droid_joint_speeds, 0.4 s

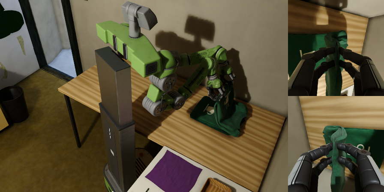R joints -5 -19 80 66 88 154 -8, 501 -265 245, 17 -39 -91, -35 83 -42, 2, tips 18 -10 144, 18 8 143, -18 9 144, -18 -10 144. L joints -28 55 21 28 162 97 -65, 685 -187 243, 25 -36 -90, 37 -82 43, 2, tips 18 10 144, 18 -8 143, -18 -7 143, -18 12 145. Torso joints 724. Base. Camera -589 -1063 1305, 42 65 -64, 84 -54 0

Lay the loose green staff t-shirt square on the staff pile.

[-0.22, -0.10, -0.26, 0.22, 0.04, -0.05, 0.29, 1.00, 0.000, 0.000, 0.000, 0.000, 0.000, 0.000, 0.000, 0.000, 0.000, 0.000, 0.000, 0.000, 0.12, -0.40, 0.21, 0.18, 0.03, 0.17, -0.23, 1.00, 0.000, 0.000, 0.000, 0.000, 0.000, 0.000, 0.000, 0.000, 0.000, 0.000, 0.000, 0.000, 0.000, 0.000, 0.000, 0.000]
